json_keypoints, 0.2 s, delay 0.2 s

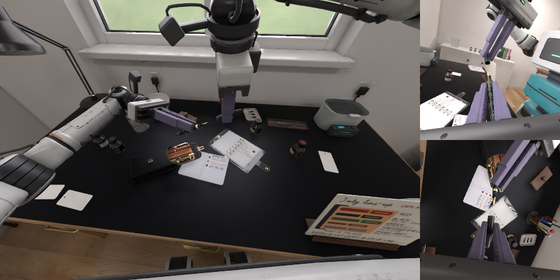R 431 -66 262, 21 -8 -97, 98 -4 22, 14. L 456 32 207, -48 -87 -10, -81 40 42, 12. Base. Camera 149 -5 483, 67 -4 -74, -7 -100 0
{"right": {"points": [405.8, -57.1, 379.2, 414.7, -65.6, 258.6, 448.1, -66.8, 266.1]}, "left": {"points": [513.2, 137.2, 218.7, 442.8, 38.9, 213.8, 469.1, 26.0, 200.2]}, "base": [0.0, 0.0, 0.000]}

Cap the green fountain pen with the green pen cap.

{"right": {"points": [411.0, -29.8, 364.5, 427.1, -37.8, 245.4, 446.6, -38.5, 249.8]}, "left": {"points": [513.3, 137.1, 218.7, 447.9, 36.3, 211.3, 464.2, 28.3, 202.9]}, "base": [0.1, 0.0, 0.000]}
